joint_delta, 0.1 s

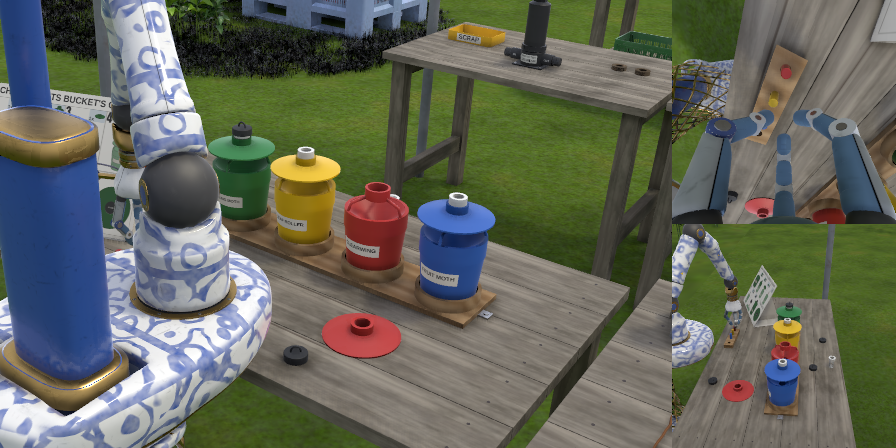R joints -63 33 -7 121 6 26 59, 273 327 99, 1 -1 -100, 99 -12 1, 27, tips 0 -22 147, 18 10 147, -18 10 147. Torso joints 582. Base. Camera -744 -824 875, 74 51 -44, 58 -81 4

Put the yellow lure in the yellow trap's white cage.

R501518514503506477495501t500500500i500500500m500500500 B500500500
